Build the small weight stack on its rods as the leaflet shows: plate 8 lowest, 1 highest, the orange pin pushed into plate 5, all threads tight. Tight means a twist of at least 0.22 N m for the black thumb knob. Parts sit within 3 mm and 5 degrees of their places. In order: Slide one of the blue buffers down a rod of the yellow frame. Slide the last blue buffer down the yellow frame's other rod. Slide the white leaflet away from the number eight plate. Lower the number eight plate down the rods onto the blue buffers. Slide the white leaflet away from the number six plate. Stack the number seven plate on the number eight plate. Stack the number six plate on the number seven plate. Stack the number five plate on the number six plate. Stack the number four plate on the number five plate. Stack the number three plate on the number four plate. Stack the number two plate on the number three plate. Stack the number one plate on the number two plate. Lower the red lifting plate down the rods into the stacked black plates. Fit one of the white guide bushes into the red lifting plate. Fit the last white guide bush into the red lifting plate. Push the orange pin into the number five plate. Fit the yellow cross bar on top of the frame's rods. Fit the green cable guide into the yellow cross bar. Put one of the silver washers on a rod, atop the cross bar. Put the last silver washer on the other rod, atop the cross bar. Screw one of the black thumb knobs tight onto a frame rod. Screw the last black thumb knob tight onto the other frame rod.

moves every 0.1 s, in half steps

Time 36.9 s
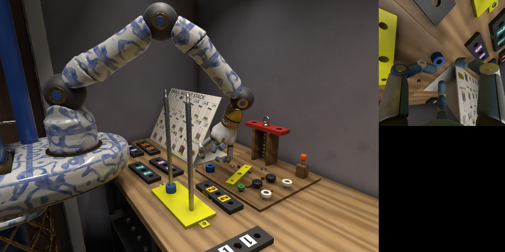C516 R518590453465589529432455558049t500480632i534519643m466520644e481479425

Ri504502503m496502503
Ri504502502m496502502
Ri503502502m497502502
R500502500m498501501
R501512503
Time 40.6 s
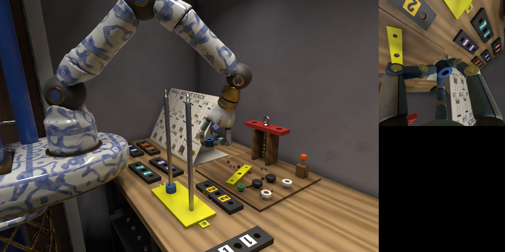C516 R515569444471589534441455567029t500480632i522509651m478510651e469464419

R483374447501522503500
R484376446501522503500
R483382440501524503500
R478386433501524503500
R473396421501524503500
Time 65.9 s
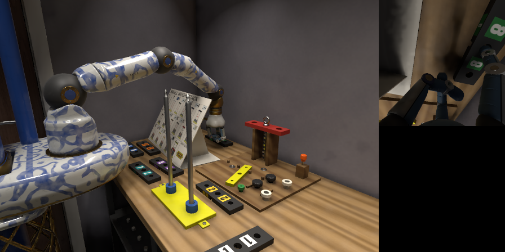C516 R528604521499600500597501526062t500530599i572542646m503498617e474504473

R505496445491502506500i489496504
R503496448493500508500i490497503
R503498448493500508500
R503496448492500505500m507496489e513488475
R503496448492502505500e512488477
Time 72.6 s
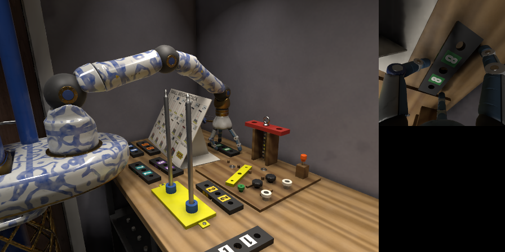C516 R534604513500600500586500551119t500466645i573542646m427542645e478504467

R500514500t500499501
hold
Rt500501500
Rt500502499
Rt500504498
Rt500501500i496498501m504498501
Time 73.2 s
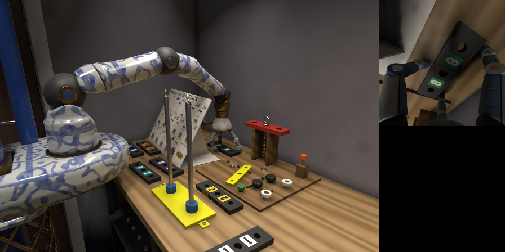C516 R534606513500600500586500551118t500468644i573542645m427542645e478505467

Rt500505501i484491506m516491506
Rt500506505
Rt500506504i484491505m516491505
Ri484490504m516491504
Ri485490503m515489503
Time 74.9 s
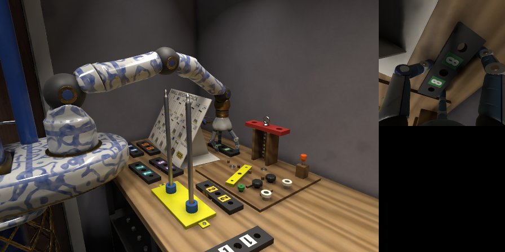C516 R534605513499600500586501551103t500473647i568539647m438538647e479505467

hold
Rt500502499m503496500
Rm504496500
Rm504495500
Rt500501500m505495501
Rm505495501
hold
Rm505495501
hold
Rm504494501
hold
Rm504494501
hold
Ri499500501m500497501
Rt500511497i486492504m513489502
Rt500520492i471483505m527481500
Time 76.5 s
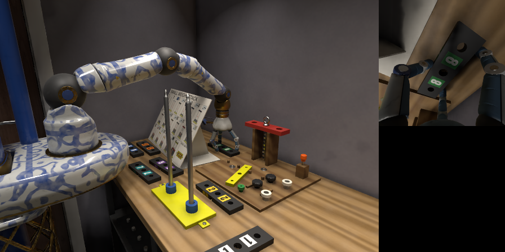C516 R534605513499600500586501551098t500472647i565538648m443536647e479505467

Rt500526488i462478502m537475496
Rt500526487m530476496
Rt500530485i470478499m519476496
Rt500529487i474477499m509476498
Rt500528487i478476499m508474497
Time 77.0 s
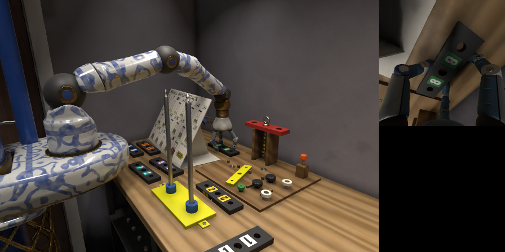C516 R534605513500600502586499552077t500472647i552535650m463533647e479504466

Ri482475499m507473497
hold
Ri484475499m506472497
Ri485475499m505471497
Ri486474499m504471497
Ri487474499m503471497
Rm502470497
Ri488474500m501470497
Ri489474500m500470497
Ri490473499m499470497
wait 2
R498508496i491472499m498471497
R498504496
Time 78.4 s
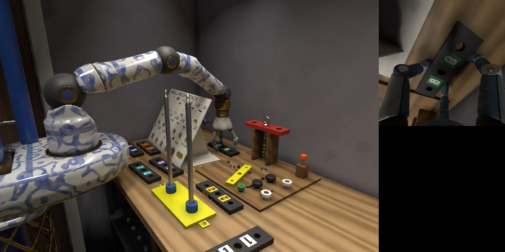C516 R534605514500600502586499551077t500471647i552533649m462531647e479504466

R496502495
R496498495
R498492496
R499484497
R499474497
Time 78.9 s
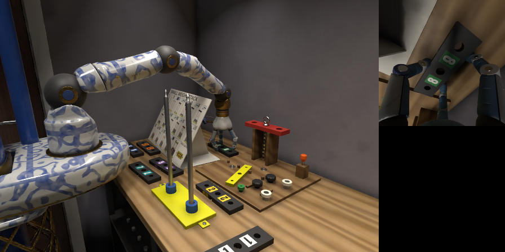C516 R534604513499600500586500551077t500468648i549532650m460527647e479504467

R500466500
R500472500t501533485m500476497
R500480500
hold
hold
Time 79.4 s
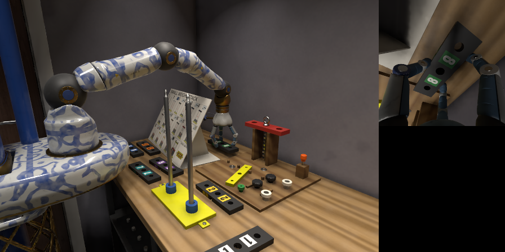C516 R534600513500600500586500551077t500468648i549532650m460527647e478501466

hold
hold
R500480500
R500464500
R498438499
R498414499
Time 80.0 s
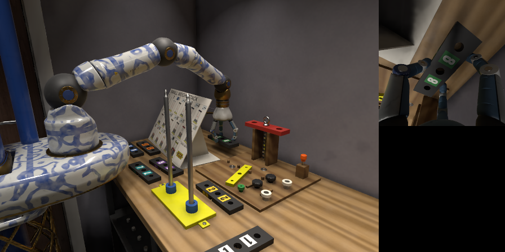C516 R534591513500600500586500551077t500468648i549532650m460527647e477497466

R498392499
R498384499
R500378500
R498376499
R497378498
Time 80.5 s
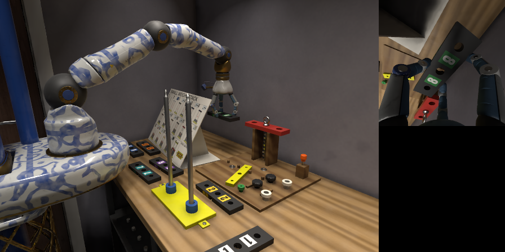C516 R534561513500600500586500551077t500468648i549532650m460527647e472484463

R491378495
R481382486499498502500
R469386474
R456398461
R442410449
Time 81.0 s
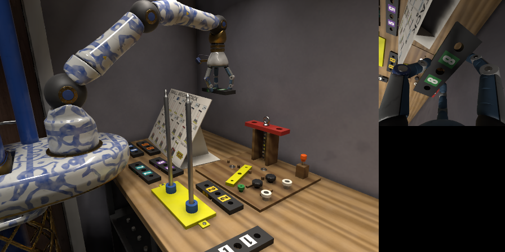C516 R527533507500600500585500552077t500468648i549532650m460527647e464470457

R430426439
R422442432
R418456427
R415464425
R416468426
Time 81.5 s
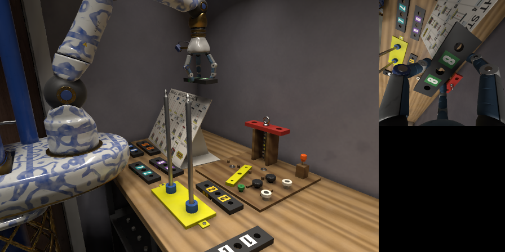C516 R506521488500600500585499552077t500468648i549532650m459527647e443449441

R422472432
R435476444
R450480455
R467484470499498502500
R479490480
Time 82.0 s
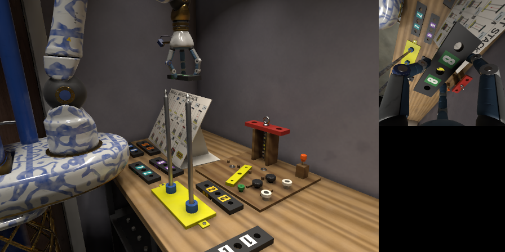C516 R492517476500600500585500553077t500468648i549532650m459527647e426442431

R490492489
hold
hold
hold
hold
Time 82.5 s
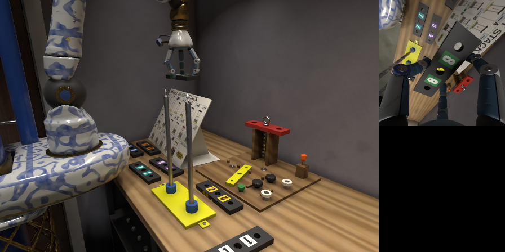C516 R491517475500600500585500553077t500468648i549532650m459527647e425441431

B499495500
B497486500
B495476501
B493468502
B491462502
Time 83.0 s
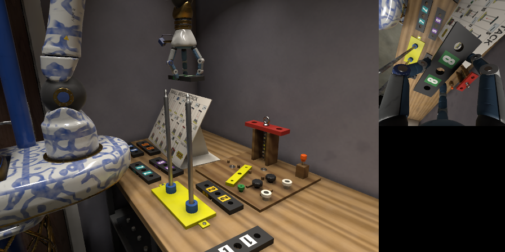C516 R495517465500600500585500553077t500468648i549532650m459527647e428441422

B490457503
B490454503
B490454503
B490457502
B491462502
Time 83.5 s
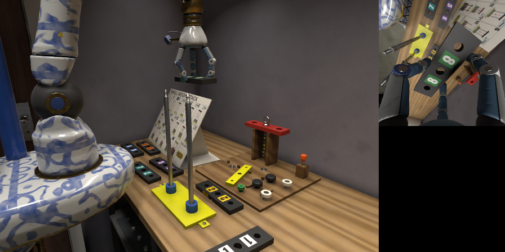C516 R502517443500600500584500554077t500468648i549532650m459527647e436441399

B493469502
R499494502 B495478502
B497488501
hold
hold
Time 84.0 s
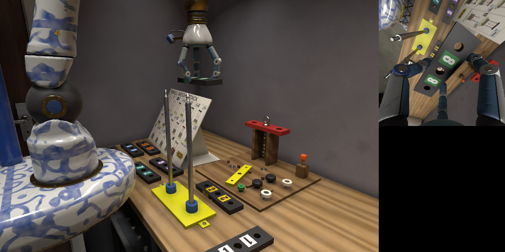C516 R505517436500600500584500554077t500468648i549532650m459527647e439441390

hold
hold
hold
hold
hold
hold
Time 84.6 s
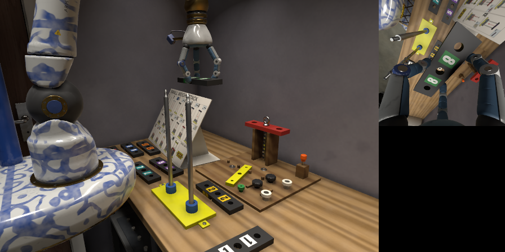C516 R505517436500600500584500554077t500468648i549532650m459527647e439441390

R493492489
R487490476
R476486455
R469486439
R466486437
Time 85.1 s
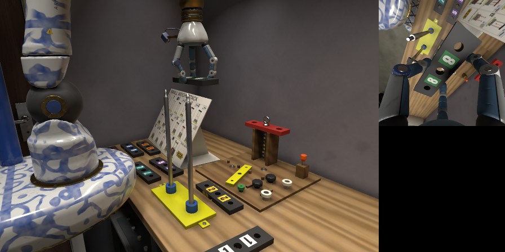C516 R500516427500600500584500554077t500468648i549532650m459527647e431440386

R469486446
R479488461
R488490477
R495494490
R498494496500502500500
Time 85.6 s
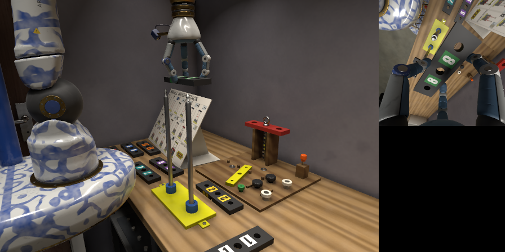C516 R496515418500600500584500554077t500468648i549532650m459527647e424440382

hold
hold
hold
R494494491499498502500
R486494480499496502500
R476494467499494502500
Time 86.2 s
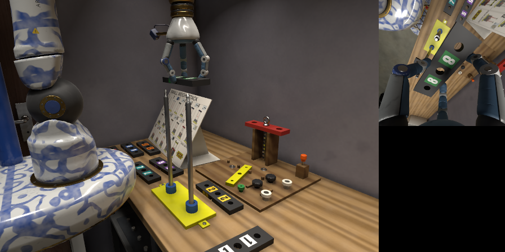C516 R494515416499600500584501555077t500468648i549532650m459527647e422440382

R471498459498494503500
R474506466
R485514479499498502500
R494522491
R498524496
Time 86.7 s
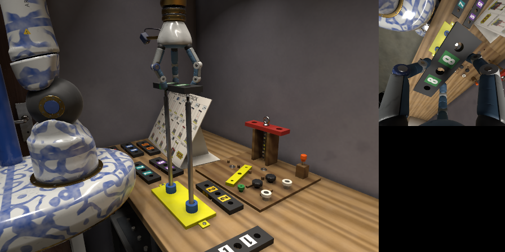C516 R489519409498600499582502558077t500468648i549532650m459527647e417440379

R498522499
R500518500
R502512501
R502504501
R501498498
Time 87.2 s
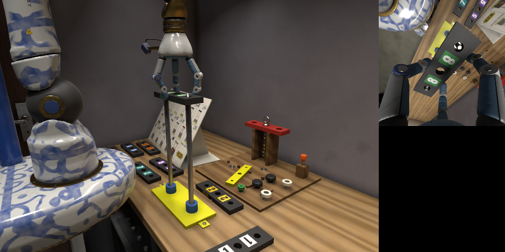C516 R489525409497600499582503558077t500468648i549532650m459527647e419440380

R499498497
R497498498
R496498500
R497496501
R499498502
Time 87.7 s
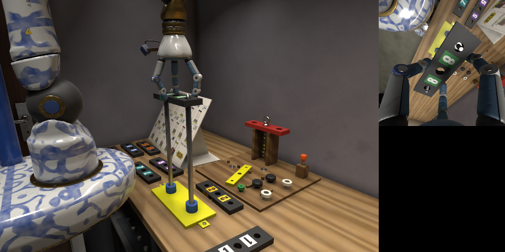C516 R489526409498600499582502558077t500468648i549532650m459527647e418440380

R502500501
R500500500
R501498498
hold
R500494500
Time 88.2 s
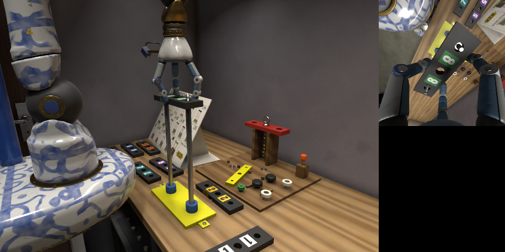C516 R489527409497600499582503558077t500468648i549532650m459527647e419440380

hold
hold
hold
R498506499
R498524499
R500550500
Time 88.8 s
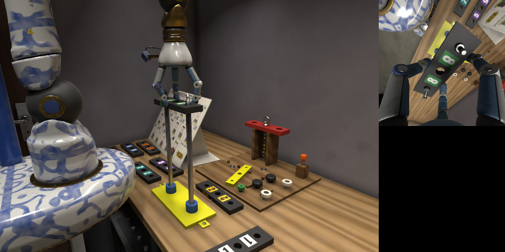C516 R489531409497600499582503558077t500468648i549532650m459527647e420440380

R500574500
R500594500
R500600500
R498604499
R498604499
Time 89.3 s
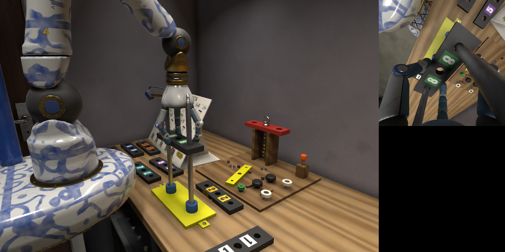C516 R489559409497600499582503558077t500468648i549532650m459527647e434440386

R498604499
R500604500
R500600500
R499590497
R499572497499500497500
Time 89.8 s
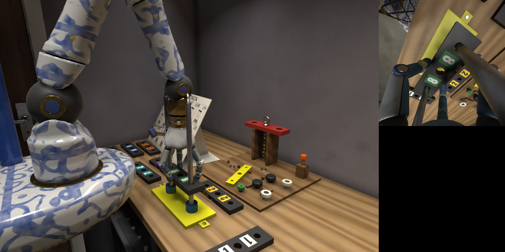C516 R489587409497600499582503558077t500468648i549532650m459527647e459448395

R498554499
R498534499
R499522497i495474498m502476497
R499514497
R500510500
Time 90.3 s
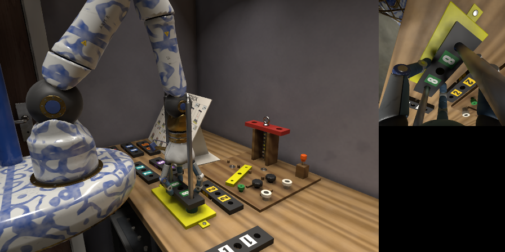C516 R489596409498600499582502558077t500468648i549531650m460527647e469455399

hold
R500500500
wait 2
Rt500493499i503502501m488507500
Rt500486499i505503501m489506500
Rt500487498m485509498
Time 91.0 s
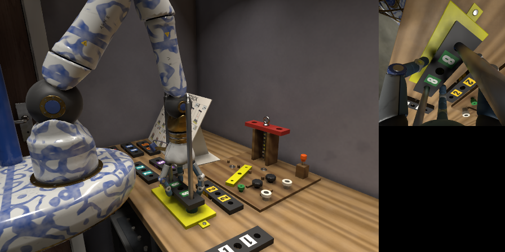C516 R489596409498600499582502558092t500458647i553534651m450532648e469455399

R498504499t500488499i506503500m491506499
Rt500500501i508504499m495503501
Rt500506500i512505497m496500501
R500500500t500509500i513505496m495500501
Ri512505496m494501500
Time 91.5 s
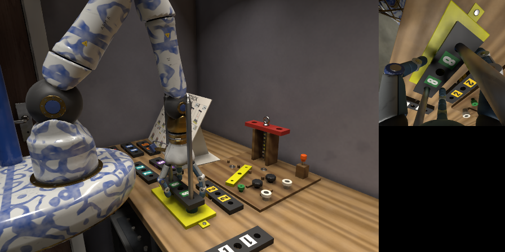C516 R489596409498600499582502558110t500460647i567540648m440536648e469456400

Rt500503500m494502500
Rt500502500m494503499
Rm494503499
Rm494503499
R500498500t500504500i496497501m501499500
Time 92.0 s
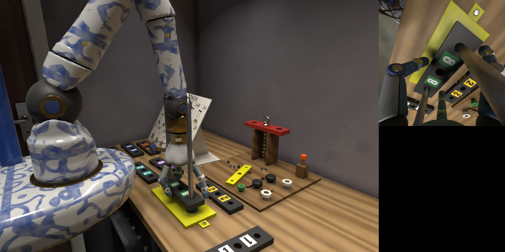C516 R489596409498600499582502558118t500463647i572542646m430540647e469456400

R497486498t500488500i491494501m508495500
R495468497i489493500m510494500
R495438497t500488499i491495499m509495499
R498408499t500494499i491495499m509495499
R500384500i490494500m509494500
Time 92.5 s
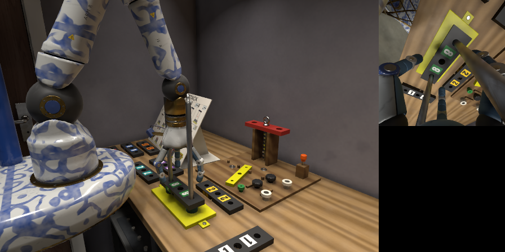C516 R488584409498600499582502558105t500450646i558534647m444532647e457448395

R500372500t500500501i489494500m510494500
R500370500t500502500i489494500m511494500
R500370500t500503500i490494500m510494500
R502370501501500503500t500504500i490494500m510494500
R503378502t500504500i490494500m510494500
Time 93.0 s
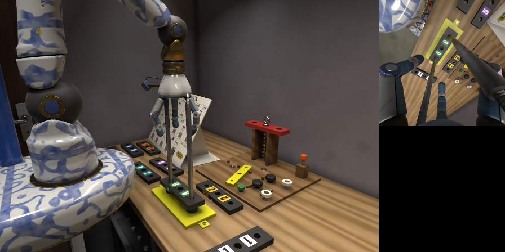C516 R488546409499600500582501558077t500452647i541523647m461522647e428440383

R513398510t500509500i490494500m510494500
R529420525t500512500i490494500m511494500
R556454550500504500500t500512500i491495500m505498500
R577480573501506498500t500505500i496498500m505497500
R579494593502506497500t500505500i497498500
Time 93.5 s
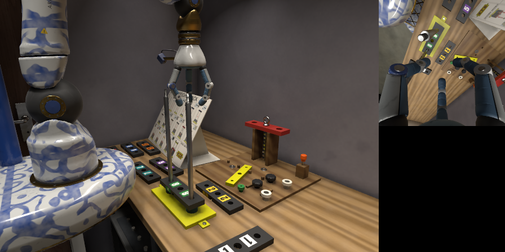C516 R501531421499600500583501555051t500466647i529517647m472516647e431440385

R571496606503504495500t500505499i494497498m507496498
R549498619504506493500t500502500i498499500m501500500
R533500627504506493500t500503499i496497499m504498499
R516500631504506493500t500500501i502501501m498501501
R506500632504506493500
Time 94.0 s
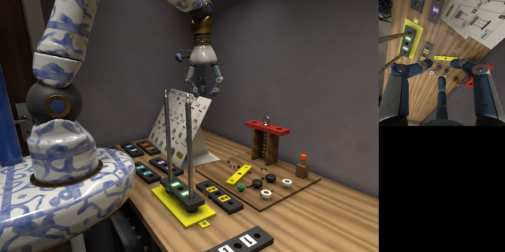C516 R511531453503600502586496551043t500470647i526515646m475515646e449445398

R498500634504506493500i502501501
R493502631505506496500
R492502633505506496500
R492502633504504493500
R490502632504504493500
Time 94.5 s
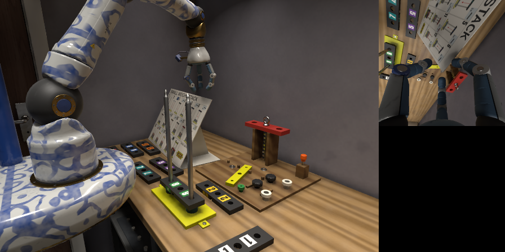C516 R509531488508600503588492547045t500469647i527515647m474515647e458456417

R490502628503506495500
R493502608503504495500
R494502587505504496500
R496500561
R499502537
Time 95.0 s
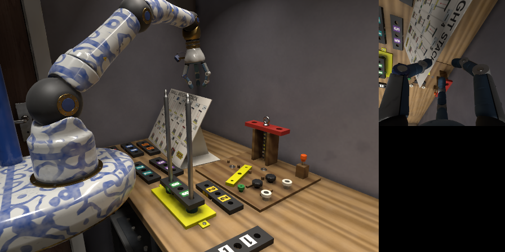C516 R507531511510599505590489543045t500469647i527515647m474515647e461472436

R500502516501500498500
R500498504
hold
hold
R498512503
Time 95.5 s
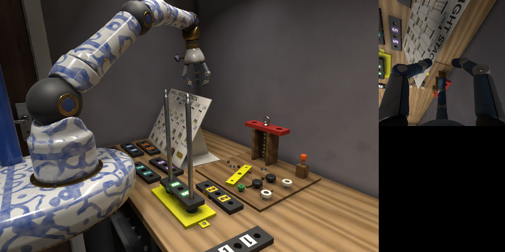C516 R507531513511599505589488543045t500469647i527515647m474515647e461474438

R495524504
R491536506
R488542504501498498500
R484542500
R483536494
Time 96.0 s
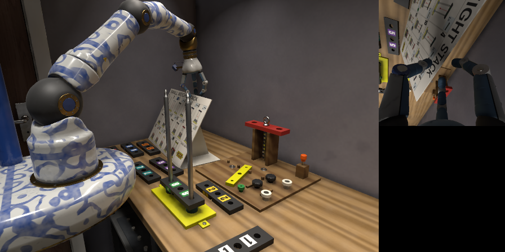C516 R504541514511599505589487544045t500469647i527515647m474515647e460473438

R485526493502500501500
R489518495
R495510497
hold
hold
hold
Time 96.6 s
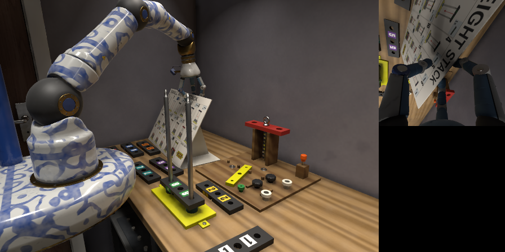C516 R502545513511599506589488544045t500469647i527515647m474515647e459471437

Rt500506500i495497500m505497500
hold
Rt500506500i495497500m505497500
Rt500506500i495497500m505497500
Rt500506500i495497500m505497500
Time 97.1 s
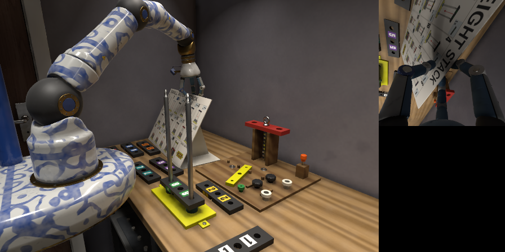C516 R502545513511599506589488544029t500478647i520512647m480511647e459471437

Rt500506500i495497500m505497500
Rt500506500i495497500m505497500
Rt500506500i495497500m505497500
Rt500506500i495497500m505497500
Rt500506499i494497499m505497499
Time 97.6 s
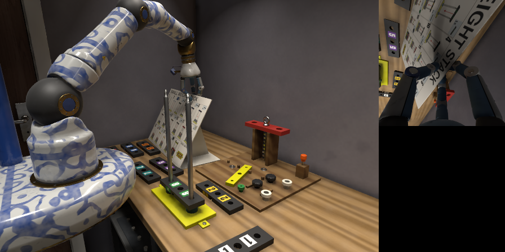C516 R502545513511599506589488544015t500486648i514509648m487508648e459471437

Rt500501499i494496499m506496499
Ri494496499m506496499
Ri494495499m506496499
Ri494495499m506495499
Ri494495499m506495499
